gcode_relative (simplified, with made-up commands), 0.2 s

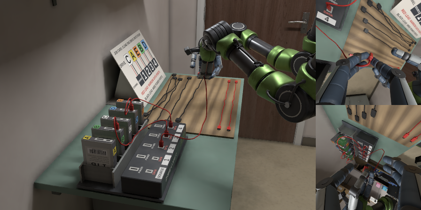R 491 -287 234, 25 72 -65, -84 -19 -52, 69, tips 0 -43 145, 12 42 147, -12 42 147. L 484 -225 241, 19 -33 -93, 33 -87 37, 2, tips 0 11 144, 12 -7 147, -12 -10 145. Base. Camera 315 998 690, 24 -87 -43, -96 -26 -2

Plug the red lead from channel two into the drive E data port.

T1 G91 G1 X-1.4 Y3.3 Z4.8 A-2.5 B-0.8 C1.8 S51.1
T1 M100 (thumb) 0.0 10.8 0.0
T1 M100 (index) 0.0 -10.5 0.0
T1 M100 (middle) 0.0 -10.7 0.1
T2 G91 G1 X17.4 Y9.4 Z3.7 A3.5 B0.0 C1.0 S0.0
T2 M100 (thumb) 0.0 -7.3 -3.4
T2 M100 (index) 0.0 5.2 -2.3
T2 M100 (middle) 0.0 5.2 -1.7
